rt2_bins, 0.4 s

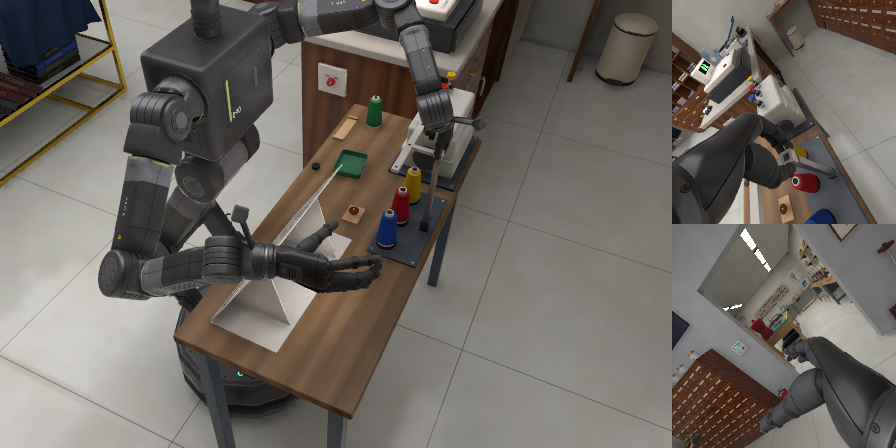R 502 -353 486, 46 88 -7, 89 -46 6, 96, tips 15 -12 123, 21 106 124, 4 106 125, -13 107 122, -28 104 102. L 509 207 293, 0 1 -100, 6 -100 -1, 17, tips 15 -29 124, 24 -60 126, 6 -62 125, -10 -38 59, -21 -39 53. Base. Camera 748 -1006 1240, -28 64 -71, 91 42 3

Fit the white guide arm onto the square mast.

0 128 128 128 128 128 128 0 128 128 128 128 128 128 128 128 128 128 128 128 128 128 128 128 128 125 128 128 128 251 128 128 128 128 128 128 128 128 128 128 128 128 128 128 128 128 128 128
